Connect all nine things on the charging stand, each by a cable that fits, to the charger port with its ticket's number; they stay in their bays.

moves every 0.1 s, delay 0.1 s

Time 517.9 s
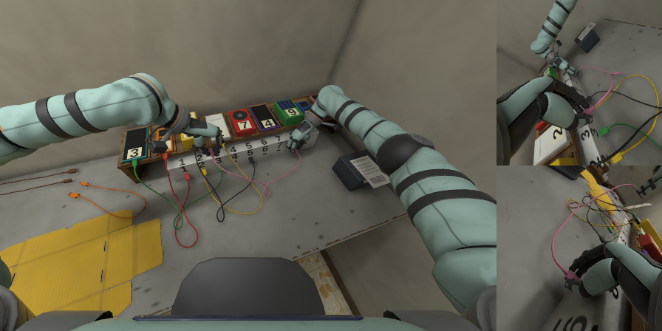C554 R545623359500600499412500453011t515527604i522551605m506550605e580567304 L474588324500600501408501461008t513472605i520452605m505452605e386548285 E500548

R497499503501512500500t502533482i496482493m499479488
R498499504500511500500t501534481i496481492
R498499506500508500500m498478487
R498499506i493484493
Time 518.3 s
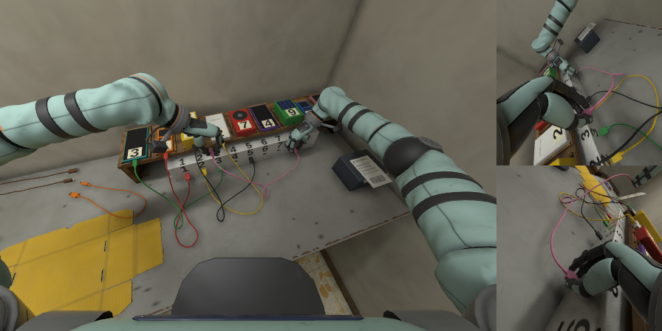C554 R544624360501600500406500465010t515527604i525550605m505550605e584568303 L474588324500600501408501461008t513472605i520452605m505452605e386548286 E500548

R498499506i492486494
R500499505
R501499505t503535480i495480491m498479488
R499499505
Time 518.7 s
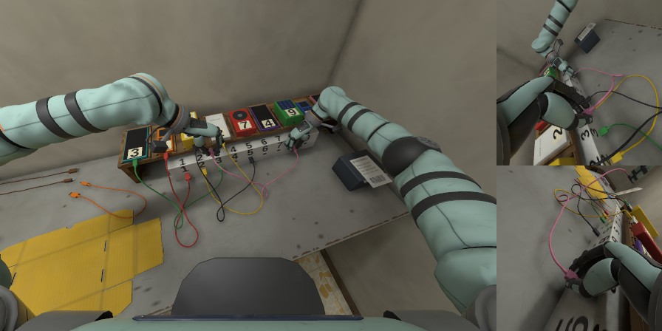C554 R544624361500600500406500467010t515528603i523551605m506551606e583568303 L474588324500600501408501461008t513472605i520452605m505452605e386548286 E500548

R496499504
R496499503500502500500
hold
R497498504
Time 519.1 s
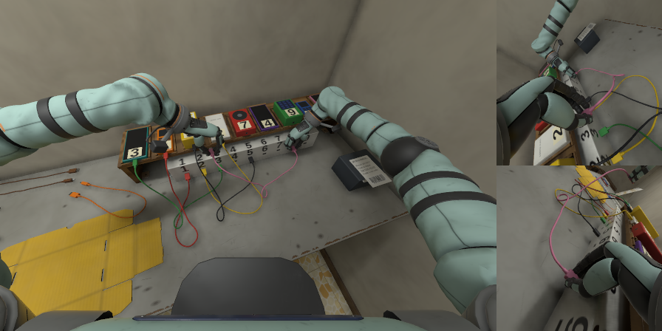C554 R543624361500600500406500467010t516528603i515551605m505551606e582568303 L473588325500600501408500461008t513472605i520452605m505452605e385549286 E500548

hold
hold
hold
R498498502
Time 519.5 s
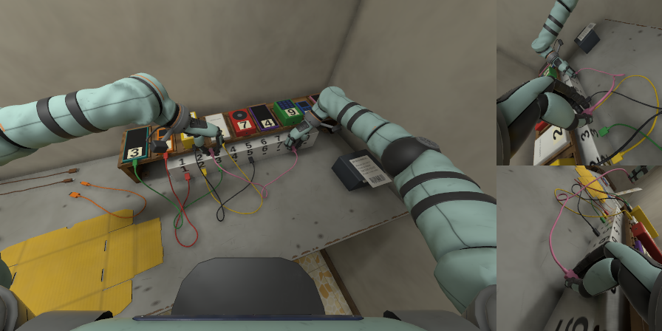C554 R544624361500600500406500467010t516528603i515551605m505551606e583568303 L473588325500600501408501461008t513472605i520452605m505452605e385549286 E500548

R499498499
R499498498
R499498497
hold
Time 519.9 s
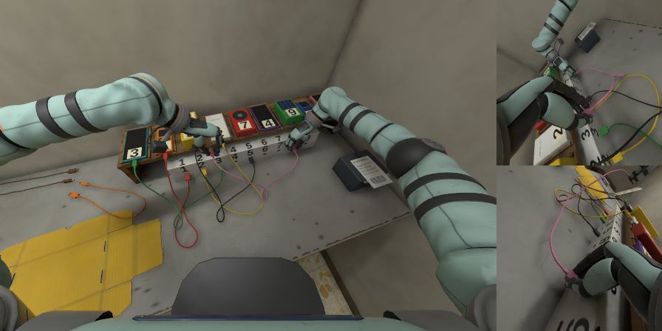C554 R544623359500600500405500467010t516528604i515551605m505550606e585568301 L474588324500600500408500461008t513472605i520452605m505452605e386548285 E500548

hold
Rt502527487i502483493m500484492
Rt500510497i501495499m500494498
Rt500499500i499501500m499500500
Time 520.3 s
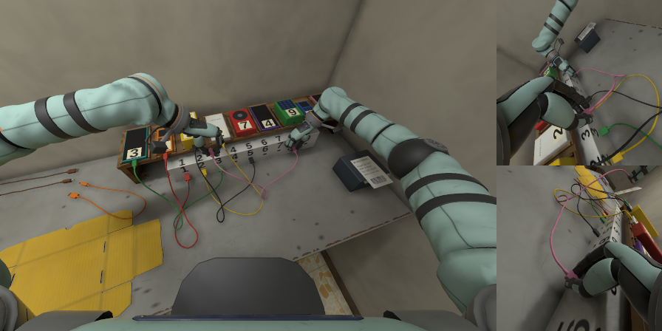C554 R544623359500600500405500468011t516526604i516550605m508550606e586568301 L474588324500600501408501461008t513472605i520452605m505452605e386548284 E500548

Ri499502500m498501500
Rt500500499i499503500m499502500
Rt500499500i499503500m499502500
Rt500495500i499506500m499506500
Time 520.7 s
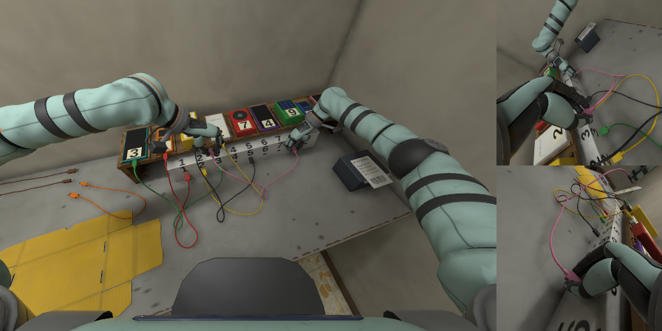C554 R544623359500600500405500468015t515525604i515553605m505553606e586568301 L474588324500600501408501461008t513472605i520452605m505452605e386548284 E500548

Rt498493500i502507500m500508499
Rt498495500i502505500m501508499
Ri503502500m501506499
Ri503501500
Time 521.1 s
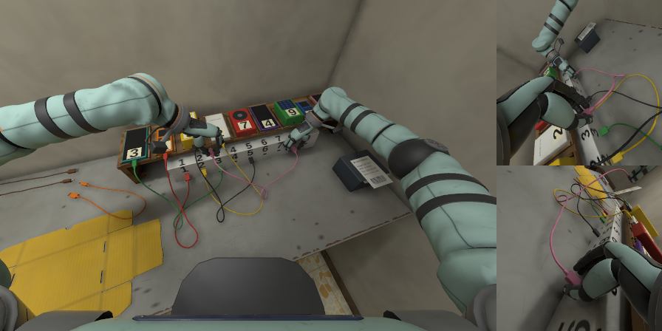C554 R544623359500600500405500468028t514519604i516559605m505560605e586568301 L474588324500600501408501461008t513472605i520452605m505452605e386548284 E500548

Ri503500500m501500500
Rm500498500
Ri501500500
Rm500498500
hold
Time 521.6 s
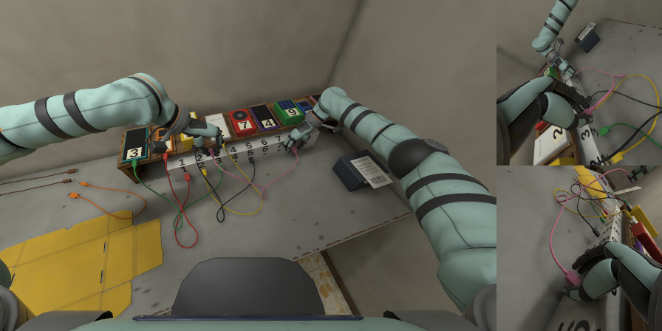C554 R544623359500600500405500468029t513518604i520559605m505560605e586568301 L474588324500600501408501461008t513472605i520452605m505452605e386548284 E500548

R501497498
R502488493 L500498503499498500500
R504477488 L500498508499495500500
R505466483500501501500 L500498509500494501500
R505459479500502501500 L500498509500494500500
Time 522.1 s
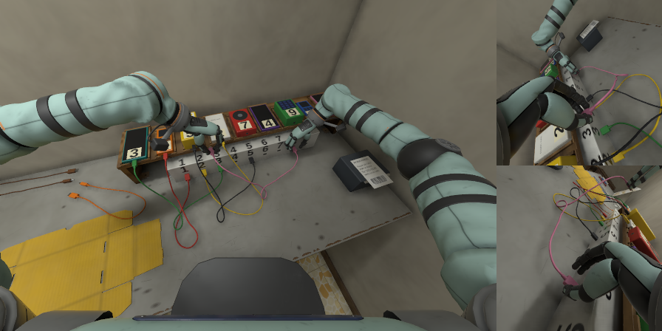C554 R545618356501600500405501468028t513518604i520559605m506560605e591566299 L474588326500600499410500457008t513472605i520452605m505452605e386548285 E500548

R503456478500504500500 L500498509500494500500
R500456479499506500500 L499499510501494500500
R498457477499508500500e521475487 L499499510501495500500
R497460474499511501500 L499499510500495500500
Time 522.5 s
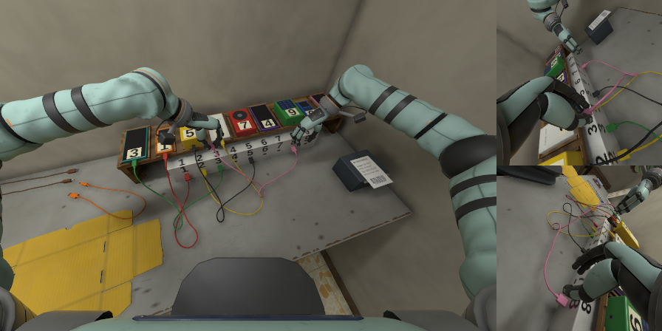C554 R546598347501600501403501476028t513518604i520559605m506560605e606554292 L473588331500600500414500448008t513472605i520452605m505452605e388548287 E500548

R497467472499514501500 L499498510500494500500
R498476471499515501500 L499498509501494500500
R497483471499516501500 L499498509501494500500
R497486471499517501500 L500499509500494500500
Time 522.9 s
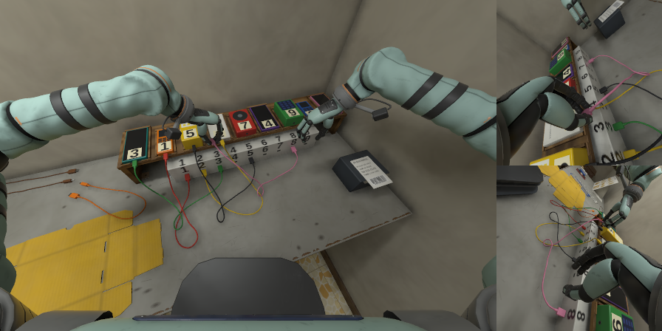C554 R545586335500600501400500497028t513518604i520559605m506560605e616547282 L473588336500600500419500441008t513472605i520452605m505452605e389548288 E500548

R497487472499516500500 L500499510500494500500
R497489473499516500500 L499498510501494500500t502482494i499509497
R497491477499514501500 L498498509501494500500
R498492482500510501500 L499499509500495500500
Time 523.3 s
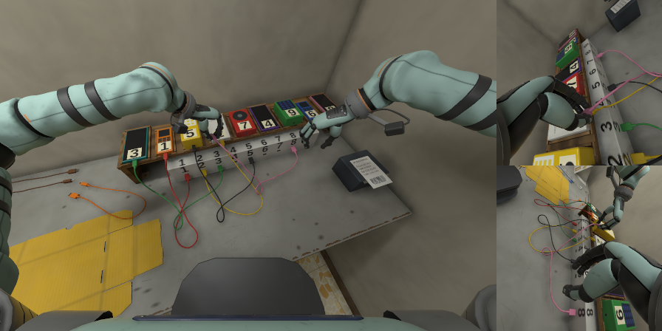C554 R544582324501600500402501520028t513518604i520559605m506560605e622542275 L473588341500600500424500435008t513472605i520452605m505452605e391548289 E500548

R498495490500505500500 L499499505500497500500
hold
hold
R500498499
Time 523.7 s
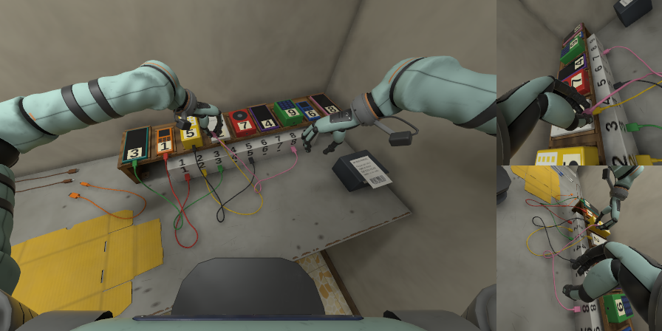C554 R543580320500600500404500529028t513518604i520559605m506560605e624539271 L472588343500600500428500431008t513473605i521453606m505452605e391548290 E500548

R500498498 L500498499
hold
hold
R499499499
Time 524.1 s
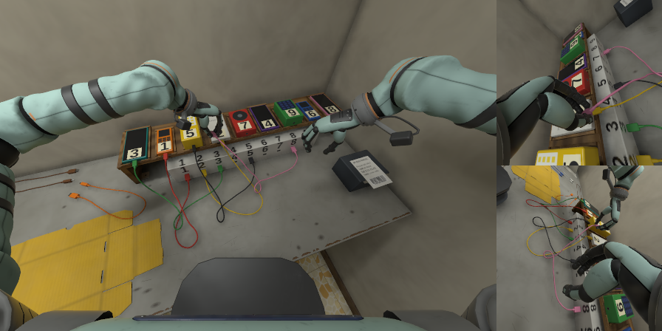C554 R543580320500600500404500529028t513518604i520559605m506560605e624539271 L472588343500600500428500431008t513473605i521453606m505452605e392547290 E500548

hold
hold
hold
B500500496
B499499486
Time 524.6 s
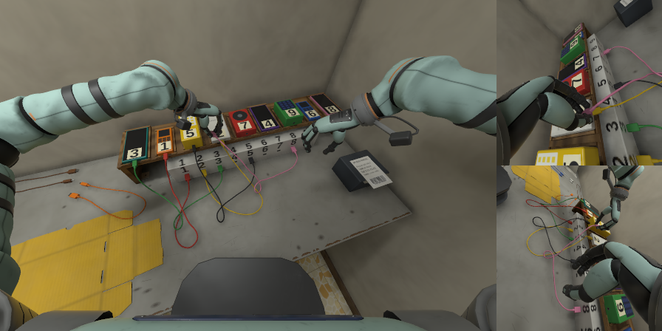C554 R543580320500600500404500529028t513518604i520559605m506560605e624539271 L472588343500600500428500431008t513473605i521453606m505452605e392547290 E500548

B498497472
B497495457
B496494445
B496494437
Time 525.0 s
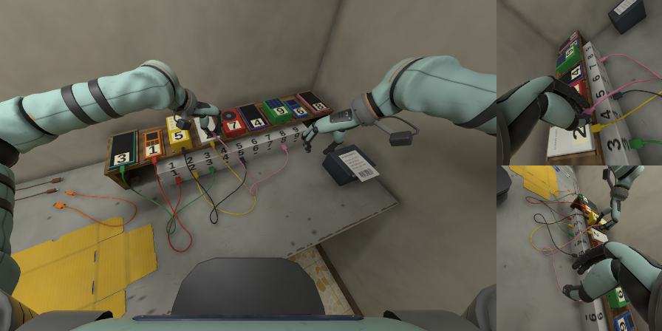C554 R543580319501600500404501529028t513518604i520559605m506560605e626539267 L472588343500600500428500431008t513473605i521453606m505452605e394547292 E500548

B496494433
B495493431
B495493432
B496494438
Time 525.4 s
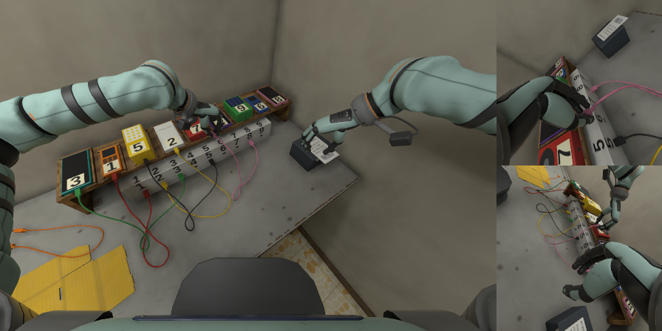C554 R543580319500600500404500529028t513518604i520559605m506560605e624539271 L472588343500600500428500431008t513473605i521453606m505452605e392547290 E500548

B496495447
B497496458
B498498472
B499499487
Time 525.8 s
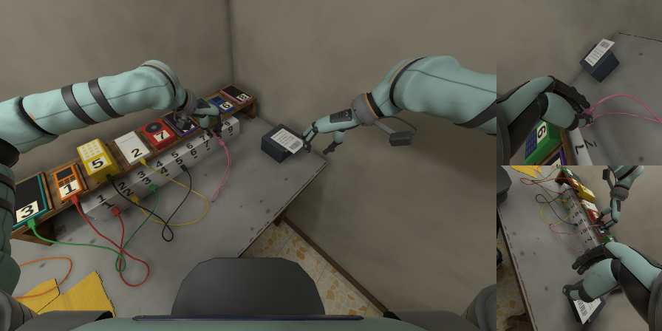C554 R543580320500600500404500529028t513518604i520559605m506560605e623539271 L472588343500600500428500431008t513473605i521453606m505452605e391547290 E500548

R497498499 B501499491
B503497481
Lt503481494 B506495465
B508493452
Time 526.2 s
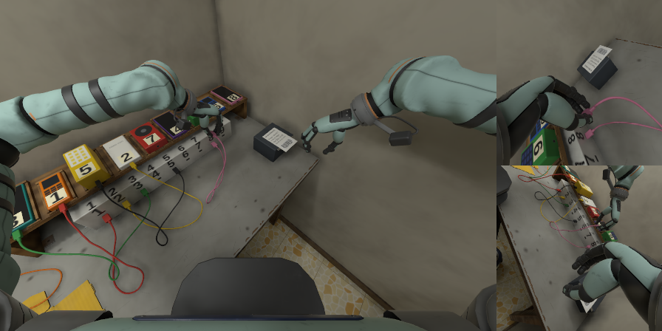C554 R543580320501600500404501529028t513518604i520559605m506560605e625539271 L473588344501600500428500431008t513473605i521453606m505452605e393548291 E500548

B509492441
B510491435
B510490433
B509491435
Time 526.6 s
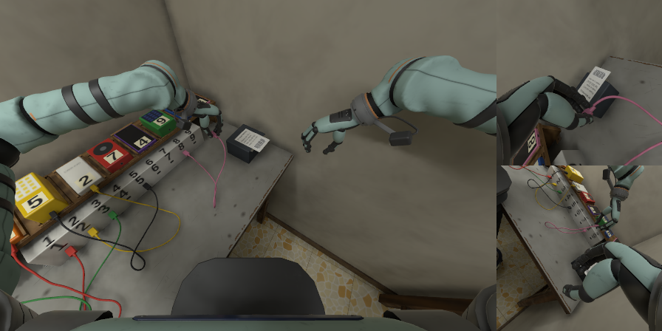C554 R543580319500600500404500529028t513518604i520559605m506560605e625539268 L472588343500600500428500431008t514472605i521452606m505452605e394547293 E500548

B509492441
B508493452
B505495466
B502497481
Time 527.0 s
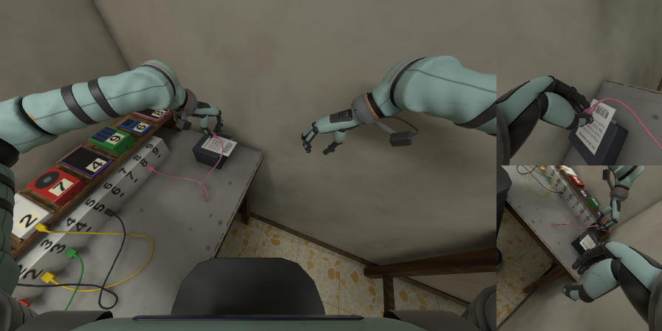C554 R543580319500600500404500529028t513518604i520559605m506560605e623539271 L472588343500600500428500431008t514472605i521452606m505452605e391547290 E500548

R498498498500500500500
hold
Li497510496
hold
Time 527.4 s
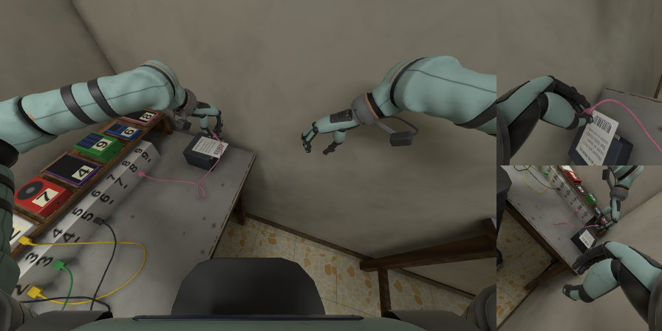C554 R543580319500600500404500529028t513518604i520559605m506560605e623539271 L472588343500600500428500431008t514472605i521452606m505452605e391547290 E500548

R500499500
hold
hold
hold
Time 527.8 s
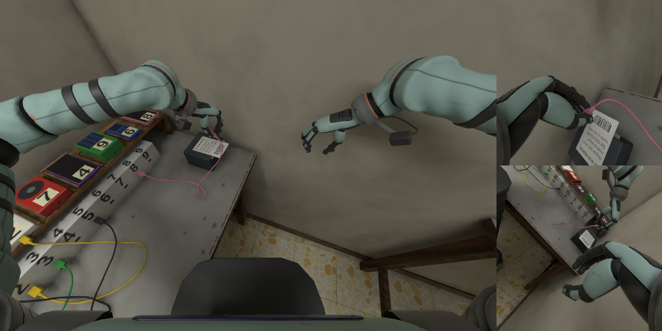C554 R543580320500600500404500529028t513518604i520559605m506560605e623539271 L472588343500600500428500431008t513472605i520452606m505452605e392547290 E500548

L489499505500497500500
L479500512500493500500
L470501519500490500500
L464501524500488500500
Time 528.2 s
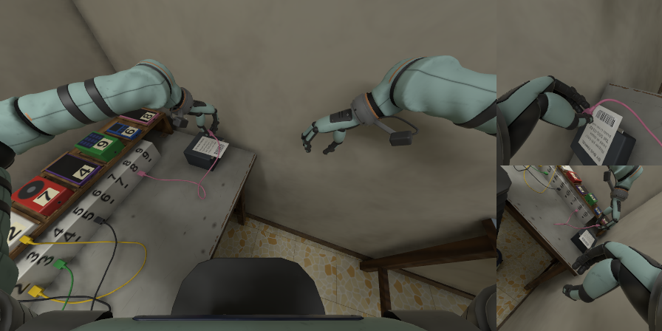C554 R543580320500600500404500529028t513518604i520559605m506560605e623539271 L468588346500600500431500427008t513472605i520452606m505452605e390547289 E500548

L462501525500487500500
L462501525501487500500
L461501525501487500500
L461501525501488501500
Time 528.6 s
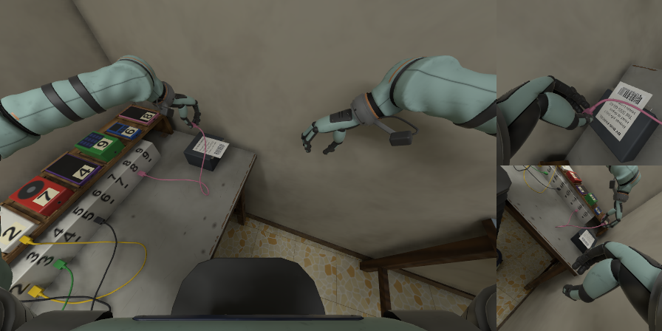C554 R543580320500600500404500529028t513518604i520559605m506560605e624539271 L449589359501600500449500414008t513472605i520452606m505452605e386548285 E500548

L462502526500489501500
L464503525500490500500
L470503520501493500500
L477503515501495501500
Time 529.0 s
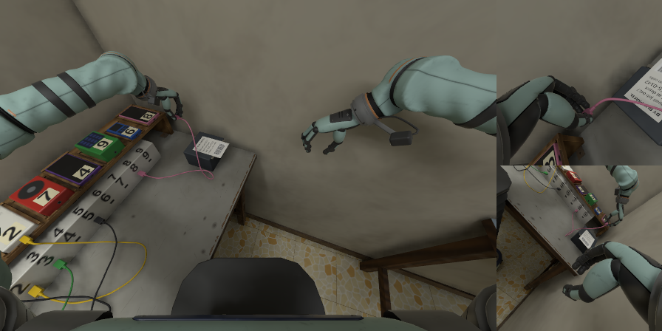C554 R543580320500600500404500529028t513518604i520559605m506560605e624539271 L433591370501600499463500407008t513472605i520452606m505452605e386549285 E500548

L487501508
hold
L500498499
hold
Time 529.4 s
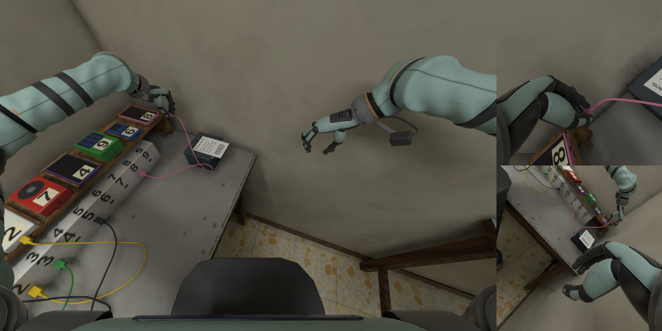C554 R543580320500600500404500529028t513518604i520559605m506560605e624539271 L428592374501600499466500406008t513473605i520452606m505452605e387549286 E500548

hold
L495502500501501500500
L489506502501502500500t501482493m499507497
L482511503500504500500
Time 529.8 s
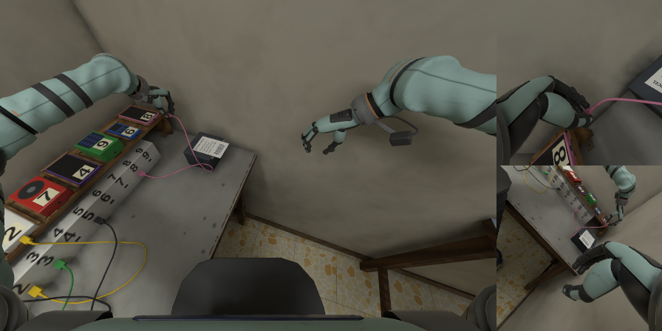C554 R543580320500600500404500529028t513518604i520559605m506560605e624539271 L425594374500600500464501407008t513473605i520452606m505452605e386551285 E500548

L478514504500505500500
L478513504501504500500
L481512503500503501500
L486508503
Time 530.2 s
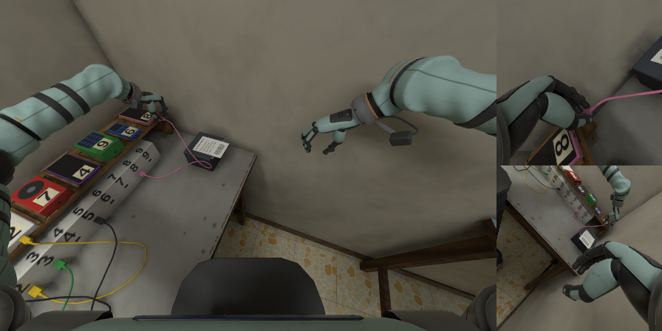C554 R543580320500600500404500529028t513518604i520559605m506560605e624539271 L416600376500600500458500409008t513472605i520452606m504452605e387555285 E500548

L491505502
L494503501
L495501500501500500500
L497500500
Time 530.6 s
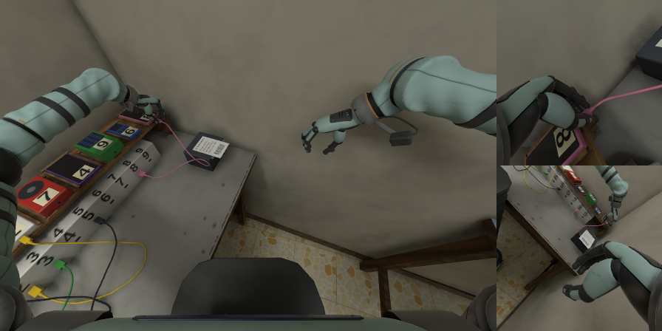C554 R543580320500600500404500529028t513518604i520559605m506560605e624539271 L413602378500600500458500409008t513472605i520452606m504452605e387556285 E500548

hold
hold
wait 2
L501498498
L501497498
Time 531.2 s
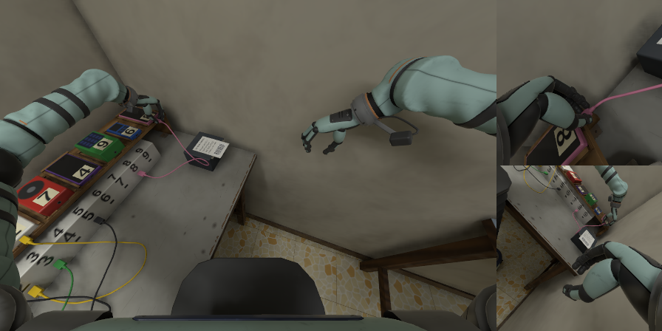C554 R543580320500600500404500529028t513518604i520559605m506560605e624539271 L412603378500600501458501409008t513472605i520452606m504452605e387557285 E500548

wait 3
L500499499
hold
L498499499
L496499500
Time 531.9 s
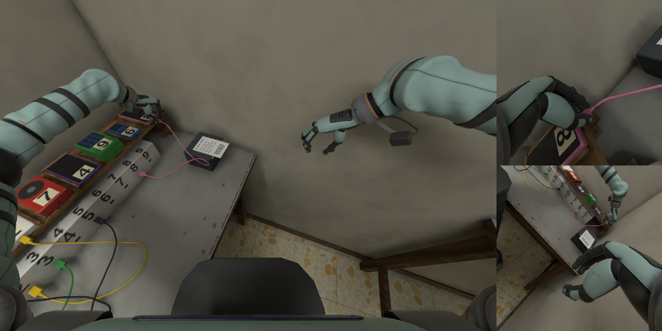C554 R543580320500600500404500529028t513518604i520559605m506560605e624539271 L412603378500600501458501409008t512472605i520452606m504452605e387557285 E500548

L497499499
L498498498
L497498498
L497499498
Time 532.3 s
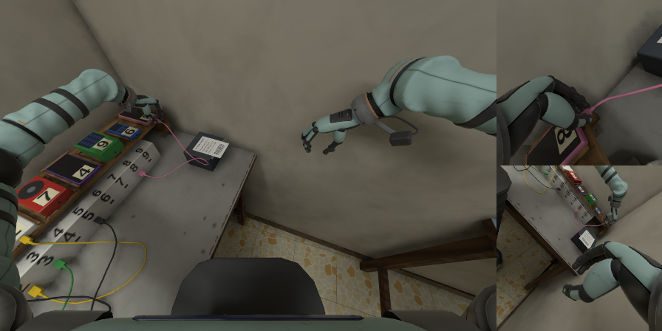C554 R543580320500600500404500529028t513518604i520559605m506560605e624539271 L411603378500600501458501409008t513472605i520452606m504451605e387557285 E500548

hold
hold
L496499499500501500500t502480493i497512495m500510496
L495500500t503475490i497515494m500512494
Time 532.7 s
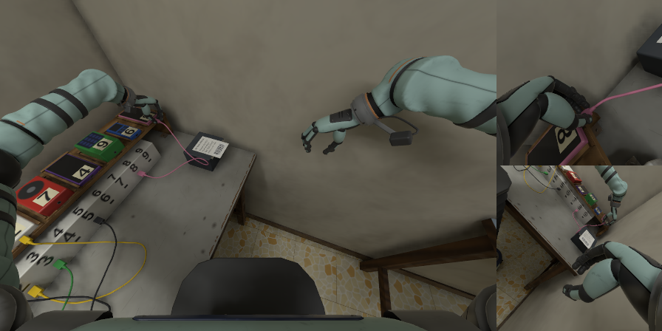C554 R543580320500600500404500529028t513518604i520559605m506560605e623539271 L411603378500600501458501409008t513472605i520452606m504451606e386557285 E500548

L495500501t503474489i497515493
L494500501500501500500
L494500500m499512494
hold
